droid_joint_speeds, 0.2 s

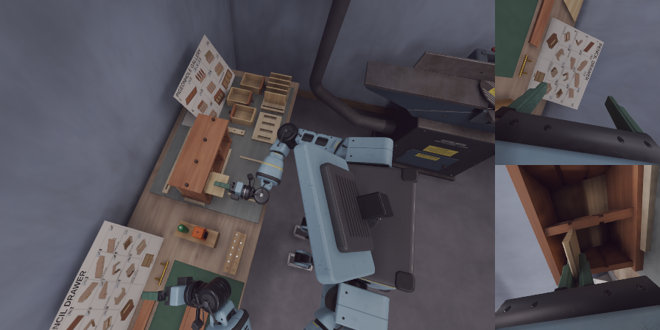R joints 85 23 -95 105 -27 -85 7, 593 -54 154, 100 0 0, 0 0 -100, 7. L joints 109 63 -72 114 40 -81 -23, 598 382 343, 84 28 -46, 43 15 89, 110. Torso joints 462. Base. Camera 338 213 1182, 13 -36 -92, -96 -28 -3

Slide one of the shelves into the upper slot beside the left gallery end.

[0.11, -0.08, 0.05, -0.40, 0.10, 0.32, 0.09, 1.00, 0.02, 0.00, 0.01, 0.00, 0.01, -0.01, -0.01, 0.00, -0.005, 0.000, 0.000, 0.00]
